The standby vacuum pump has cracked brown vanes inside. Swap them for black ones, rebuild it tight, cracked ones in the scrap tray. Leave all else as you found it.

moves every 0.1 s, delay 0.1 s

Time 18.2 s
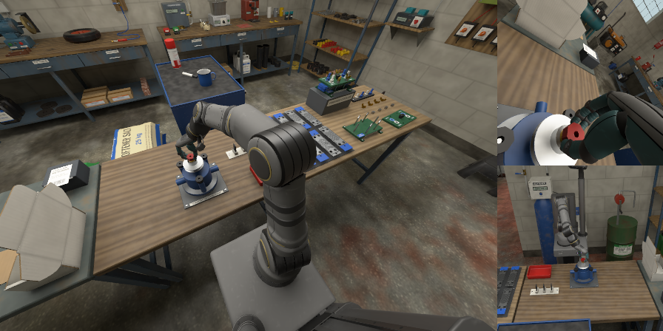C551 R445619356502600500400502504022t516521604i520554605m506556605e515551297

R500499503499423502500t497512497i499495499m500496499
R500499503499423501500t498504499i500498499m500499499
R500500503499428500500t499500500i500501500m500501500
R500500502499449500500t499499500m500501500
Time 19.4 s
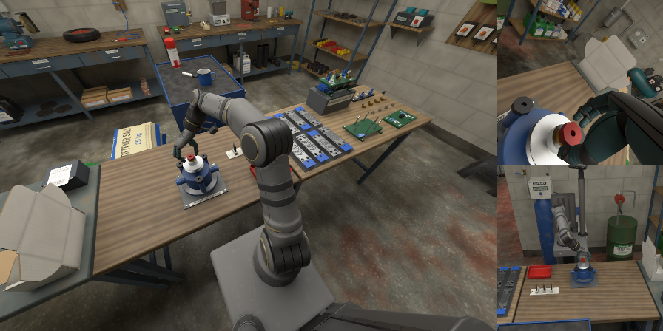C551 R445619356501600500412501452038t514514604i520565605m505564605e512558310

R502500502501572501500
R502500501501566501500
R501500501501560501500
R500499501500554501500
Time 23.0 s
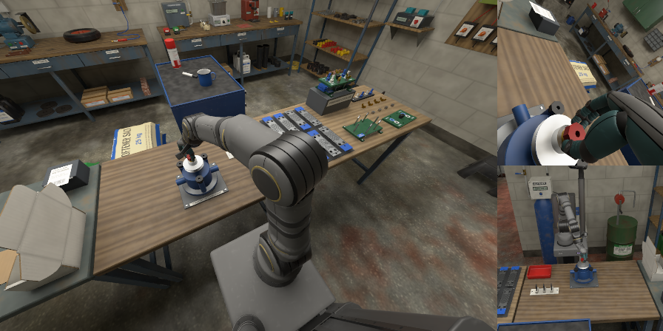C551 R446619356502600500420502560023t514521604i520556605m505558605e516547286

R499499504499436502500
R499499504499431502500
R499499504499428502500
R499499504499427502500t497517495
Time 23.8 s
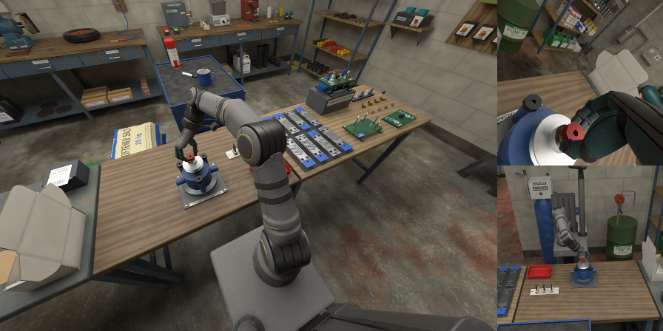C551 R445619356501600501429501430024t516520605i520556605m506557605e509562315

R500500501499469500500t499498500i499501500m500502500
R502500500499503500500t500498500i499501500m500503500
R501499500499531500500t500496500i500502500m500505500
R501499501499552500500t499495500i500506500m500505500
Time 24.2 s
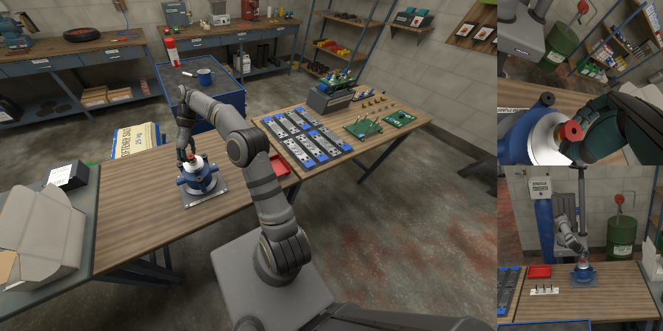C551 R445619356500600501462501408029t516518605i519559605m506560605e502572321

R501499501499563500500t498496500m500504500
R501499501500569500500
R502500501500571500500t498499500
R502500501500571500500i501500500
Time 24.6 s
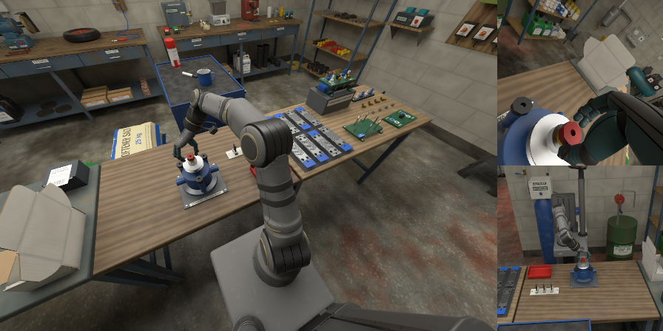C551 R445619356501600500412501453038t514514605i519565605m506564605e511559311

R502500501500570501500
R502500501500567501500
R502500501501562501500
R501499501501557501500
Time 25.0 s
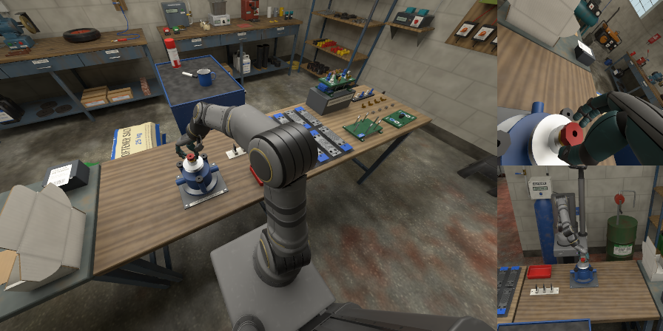C551 R446619356501600499404502529038t513514605i520565605m506564605e515549294

R500499501501553501500
R499498500500550501500
R498498500500550501500
R499498501501554501500
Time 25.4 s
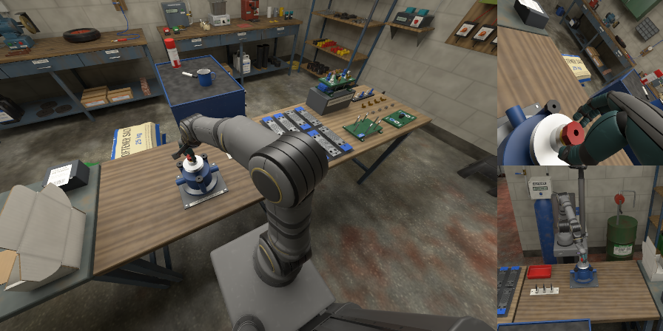C551 R446619356501600498437502578038t513514605i520565605m506564605e516547285

R499499503502559501500
R500498504502564500500
R500498504502568500500t500503500i500497500m500498500
R501498502502570500500t500506500i500494500m500495500
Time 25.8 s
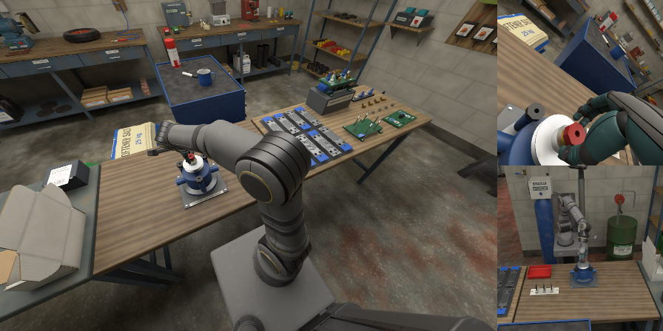C551 R445619356500600498497502600038t513514605i520565605m506564605e511548286

R501499501502569500500
R501500500501551499500t500505500i500494500m500495500
R501500500501529499500t499500500i500494500m500495500
Rt500499500i500494500m499500500
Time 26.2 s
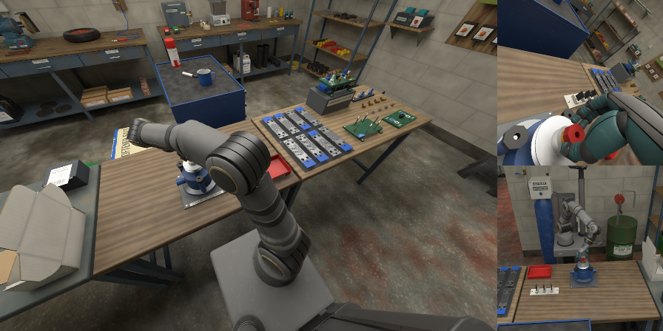C551 R446619356499600500558501582028t513518605i520559606m506560605e498554293

Ri500494500m500501500
Rt500504499i499498499m500498499
Rt500510498i499496498m500495499
R500500500500490500500t501512498i499495498m500494499
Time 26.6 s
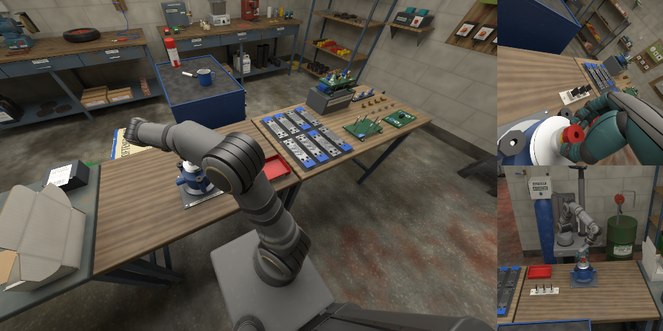C551 R446619356500600500566500575026t513518605i521555606m506559605e496556294

R500500500499470500500
R501499500499449500500t500511497i499493498m500495498
R501499500500436500500
R501500500500433501500
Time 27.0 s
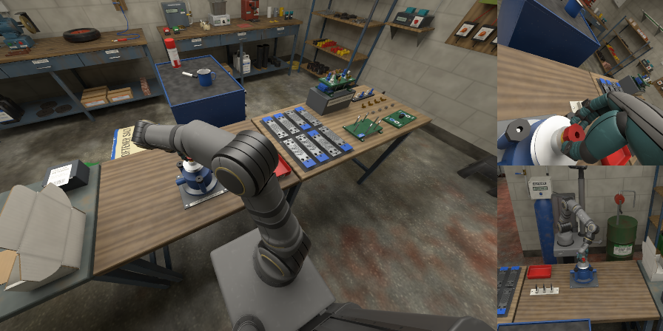C551 R445619356500600499536501593023t513520604i521554605m505557605e501553292

R501500500500434501500t500513497m500495498
R501499500500437501500t500515496m500494498
R501499501501442500500t501516496i498492498m499493498
R501499502501447501500
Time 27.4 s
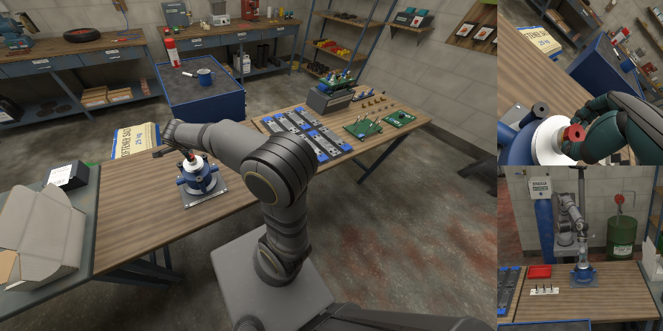C551 R445619356500600498464502593023t513521604i521554605m506557604e513548285

R502499503501450501500
R502499503501449501500t500515496m500493498
R501499503501447501500
R501499503500442502500
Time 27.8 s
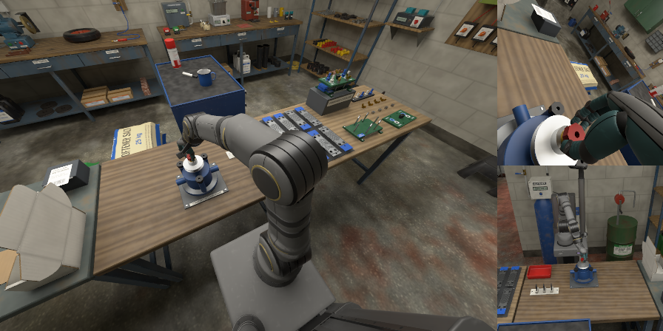C551 R446619356502600499419502558023t515521604i520555605m505557605e516547286

R500499503499437502500
R500499504499432502500t497515496
R500499504499430502500
R500499504499429502500
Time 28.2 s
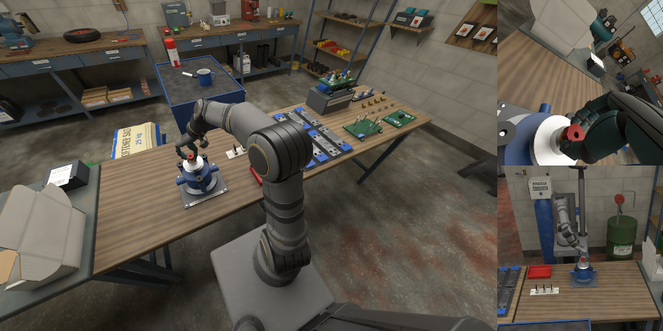C551 R445619356502600500400502492023t515520604i520554605m505556604e515551297

R500499504499429501500i499493498m500495499
R499499504499429501500t498508498i500497499m500498499
R499500503500429501500t499500500i499500500m500501500
R499500503499444500500t499499500i499500500
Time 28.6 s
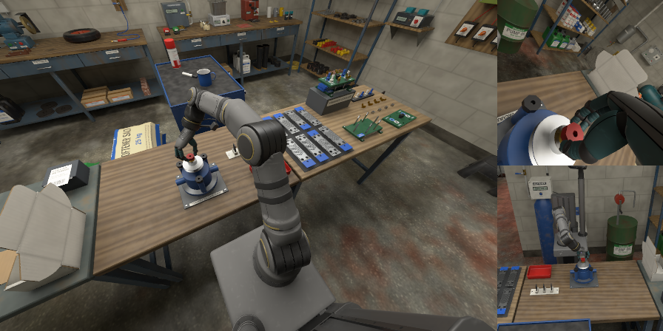C551 R445619356500600501436501423024t516520604i521555606m505556605e509562315

R500500502499468500500t499498500i499500500m500502500
R501500501499501499500t500497500i500500499m500503500
R502500501500533499500t500496500i500501499m500504500
R502500500500556500500t499495500i500507499m500506500
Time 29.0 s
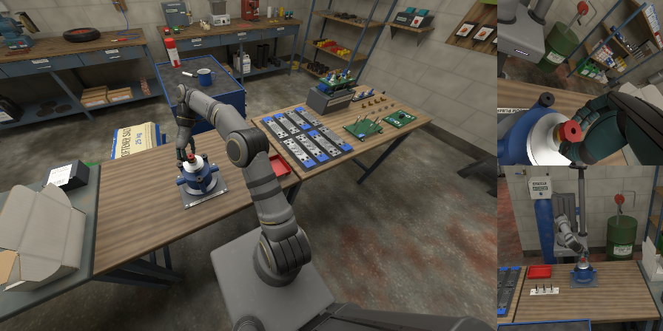C551 R445619356500600500462500407029t515517604i520558606m505558605e502573322

R501499500500570500500t498497500i499508500
R501499500500575500500i500506500m500504501
R501500501500578500500i500502500
R502500501500578501500t499500500i500499500
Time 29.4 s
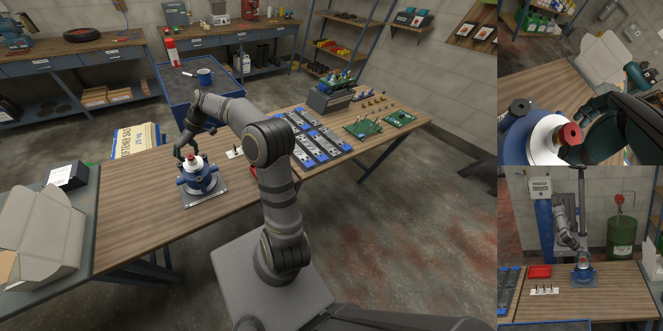C551 R445619356501600500409501459039t514514604i520566605m505564605e512558310

R502500501500578501500
R502500501500572501500
R501499501501563501500
R500499501501555501500
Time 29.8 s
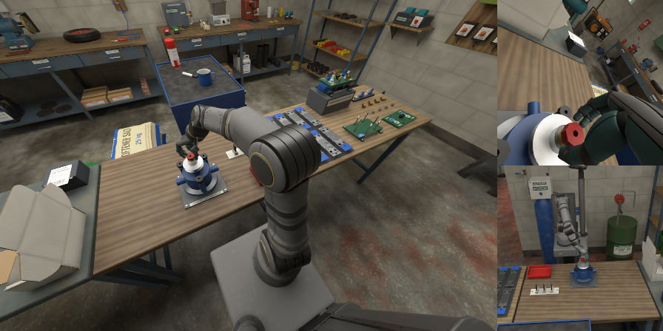C551 R446619356502600499409502541038t513514604i520565605m505565606e516549291

R499499501501551501500
R499499501501550501500
R499498501501550501500
R500498502501554501500
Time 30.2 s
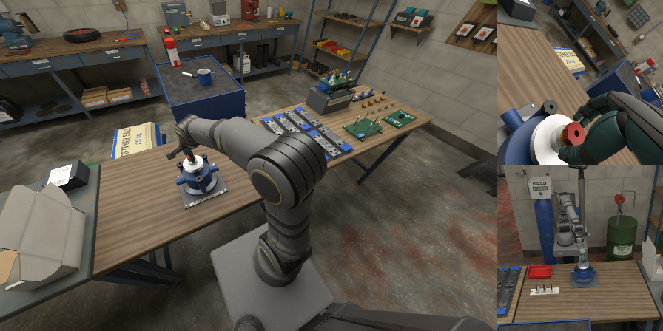C551 R446619356501600498446502584038t513514604i520564605m505565606e516547285

R500498503502562501500
R500498503502571500500t500505500i500496500m500495500
R500498503502576500500i500495500
R500499501502569499500t500505500i500495500m500494500
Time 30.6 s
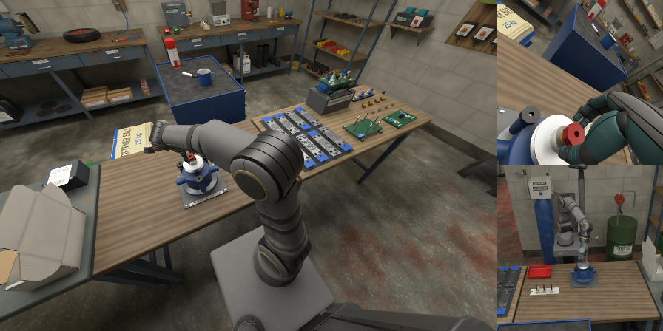C551 R445619356500600498513502599034t513516605i520563605m505562606e509549287

R501500500502547499500t500504500i500495500m500494500
Rt500499500i500495500m500494500
Rt500499500i500495500m500499499
R501500500500503500500i500495500
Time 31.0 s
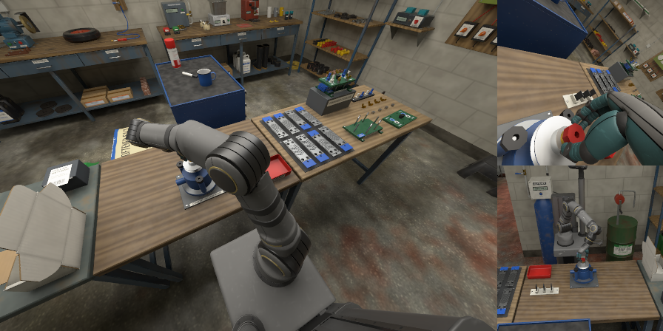C551 R446619356500600500560500580027t513518605i520557605m505558606e498555293

Rt500502500i500499500m500497499
Rt500508499i500497499m500494499
R500500500500498500500t501514497i499495498m500492498
R500500501500480500500
R500499501499456500500t500510498
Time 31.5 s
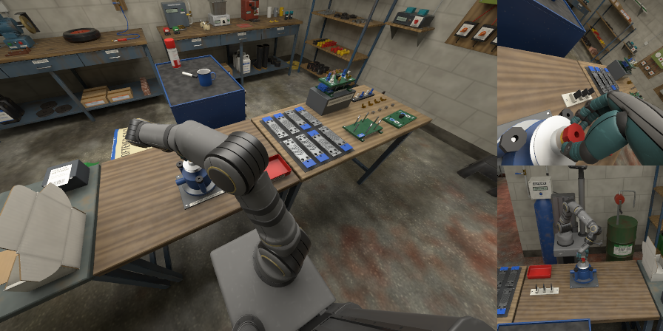C551 R446619356500600500561500579024t513520605i520555605m505557606e497555294

R500499501499437500500
R501499500500427500500
R501499500501430501500t500511497
R501500500501438501500t500513497i499495499m500493498
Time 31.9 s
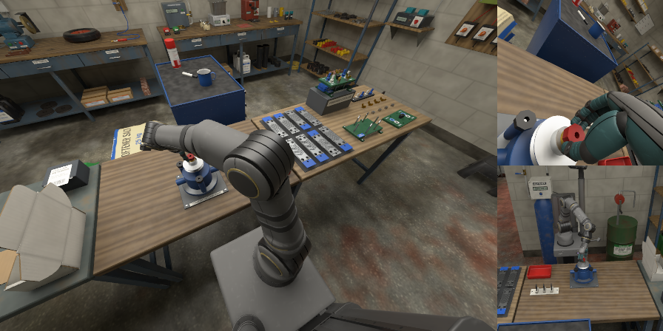C551 R445619356500600499507501600023t513519605i520554605m505556605e508549288

R501500501501445501500t500515496i499494499m500491497
R501499502501449500500i499493498
R501499502500451500500
R501499503500451501500
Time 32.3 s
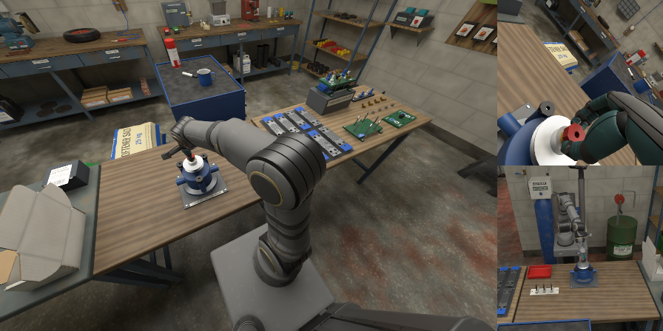C551 R445619356501600499444501583023t514520604i520554605m505556605e516547284

R501500503500446501500
R500499503499437502500
R500499502499429502500
R500499502499424502500
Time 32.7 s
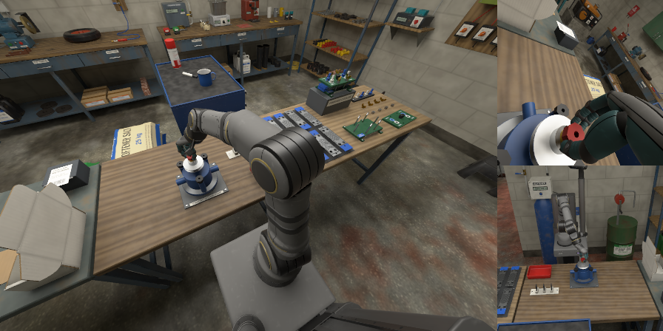C551 R446619356502600500407502537023t515520604i520554605m505556605e516548290

R500499503499422502500t497516496i499494499
R500499503499421502500
R500499503498421501500t498508498i500497499m500496498
R500500503499421501500t499500500i500500499m500501500
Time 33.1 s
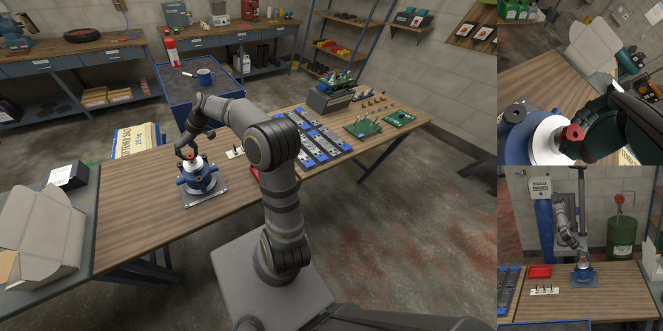C551 R445619356501600501411502454023t516519605i520554605m506555605e512557309

R500500503499436500500t499499500i500501499
Rt498498500i499501500m500502500
R502500501499496499500t499498500i499500500m500503500
R502500500499529499500t500497500i499500500m500503500
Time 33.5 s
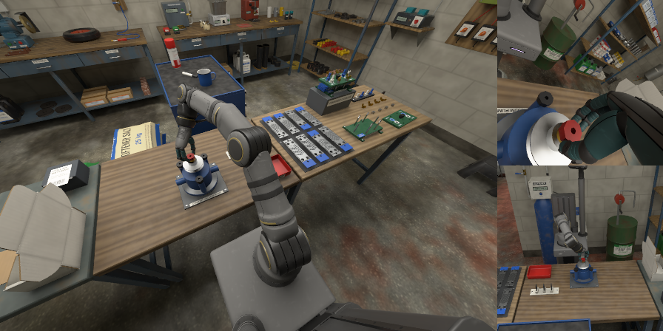C551 R445618356499600501462501408026t516518605i521558605m506556605e502572321

R502500500499554500500t499495500i500506500m500508500
R501499500499568500500t498497500i500507500
R501499500499574500500
R501499501500577500500t498500500i500502500
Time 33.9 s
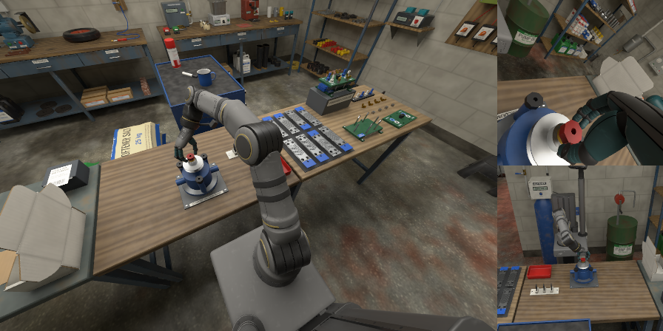C551 R445619356500600500429501430036t515514605i520563605m506563605e509563315

R502500501500577500500
R503500501501578501500i500499500
R502500501501573501500
R501499501501564501500
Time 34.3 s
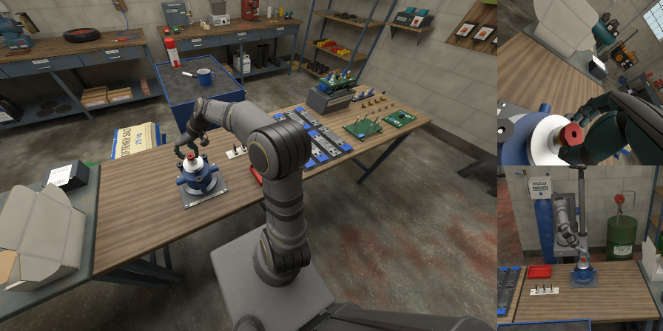C551 R445619356502600499400502509038t513514605i520565605m506565605e515550296

R500499501501556501500
R499499501501551501500
R499499500501550502500
R499498501501550502500
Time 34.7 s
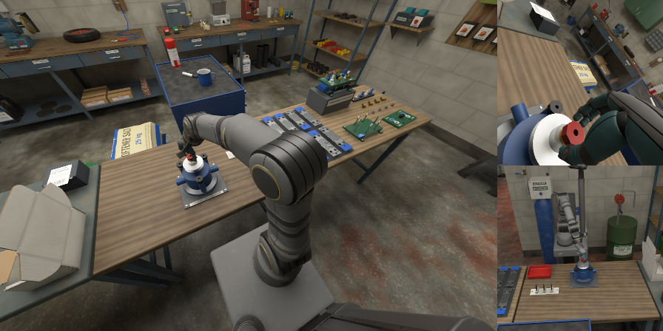C551 R446619356502600499429502570038t513514605i520565605m506565605e516547285

R500499502501554501500
R500498503501562500500
R500498504502570500500t500505500i500495500m500496500
R500498503502575500500m500495500
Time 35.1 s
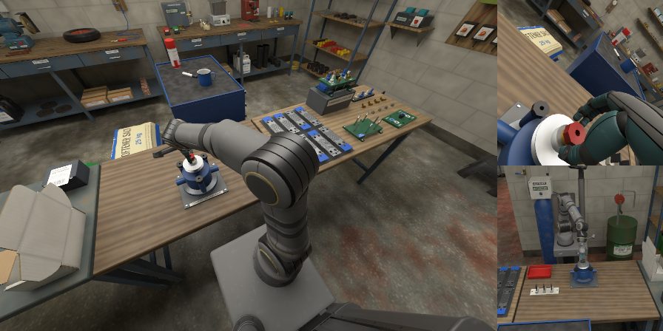C551 R446619356500600498480502598038t513514605i520565605m506565605e512548286

R500499502502568500500t500505500i500495500m500495500
R501499500502547499500t500505500i500495500m500495500
Rt499500500i500495500m500495500
Rt500499500i500495500m499500500
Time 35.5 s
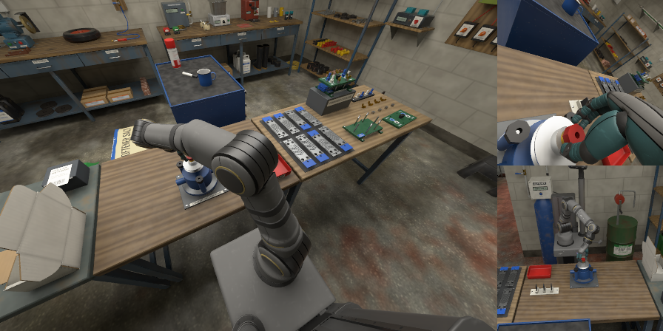C551 R446619356499600500551501586028t513518605i520559605m506560605e500553293

Ri500495500m500501500
Rt500504499i500499499m500498499
R500500500500498501500t501510498i499497499m500495499
R500500500499481501500i499497499
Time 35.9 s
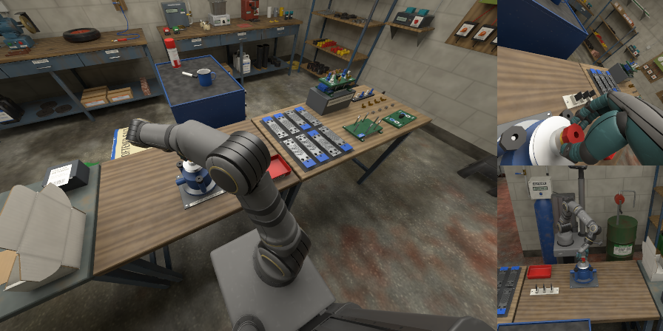C551 R446618356500600500558500581026t513518605i520555605m505558605e498554293

R500500501499457501500t500510498i499495499m500495499
R500500501499437500500t500511498i499494498m500494498
R501500500500428500500
R501500500501431500500t500513497i500494498
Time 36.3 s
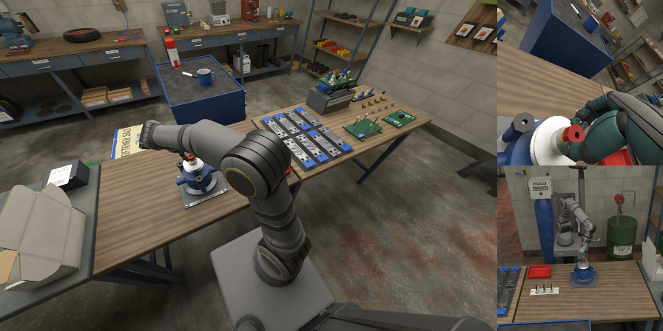C551 R445619356500600499515502599024t513519604i519554605m505557605e505551290

R501499500501438501500t500515496m500494498
R501499501501445501500t500516496i499493498m500493498
R501499502501449501500
R501499503501450501500
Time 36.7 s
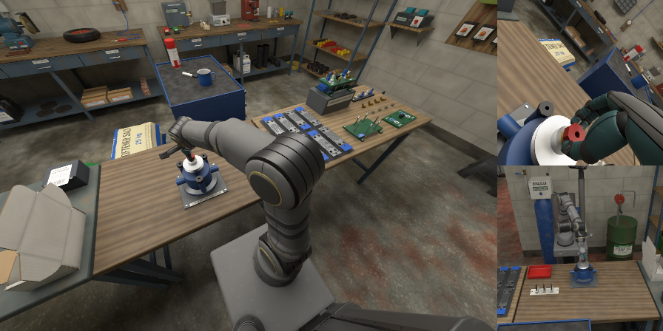C551 R445619356501600498448502585023t513520604i520555605m505557605e515547284

R501499503501451501500i499492498
R501500503500445501500
R500499503500436501500
R500499503499428502500
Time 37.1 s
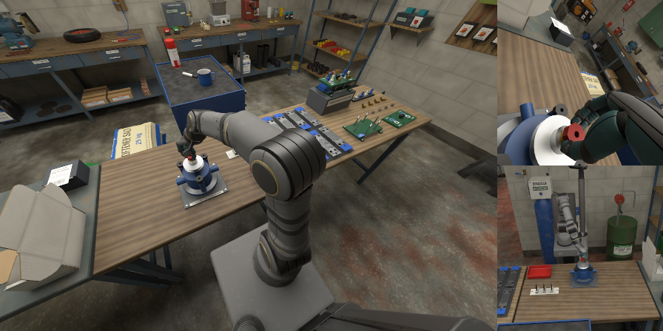C551 R446619356502600500410502543023t514520604i520555605m506557605e516548288

R500499503499424502500
R500499503499422502500
R500499503499422502500t497516496i499494498
R500499503499422501500t498508498i499497499m500497499
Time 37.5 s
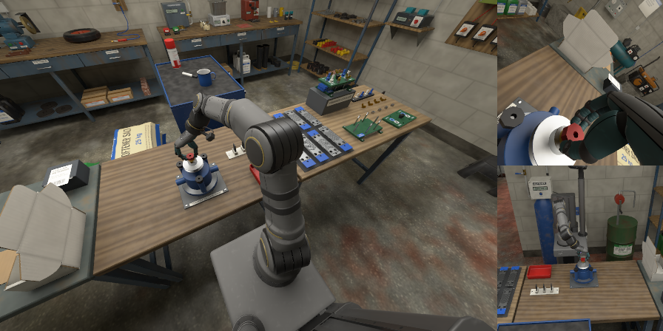C551 R445618356502600501408502461023t516519605i520554605m505556605e513554304

R499500503499423501500t499500500i499500500m500501500
R500500503499439500500t499499500i500501500
Rt498499500m500502500
R502500501499500499500t500498500i500500499m500503500
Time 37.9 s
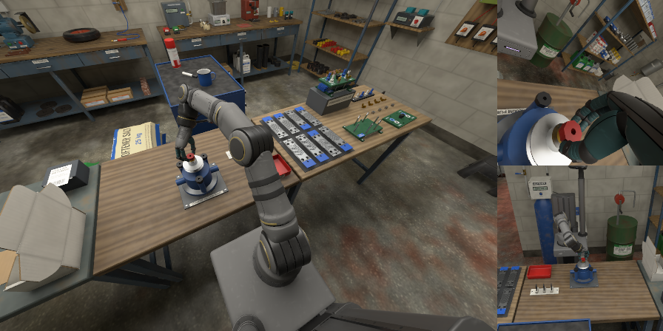C551 R445618356500600501463501407026t515519605i521558606m506556605e504570320

R502500500499533499500t500496500i500501499m500504500
R502500500499557500500t499495500i499506500m500507500
R501499500499570500500t498497500i499508500e532449455
R501499501500576500500i499505500
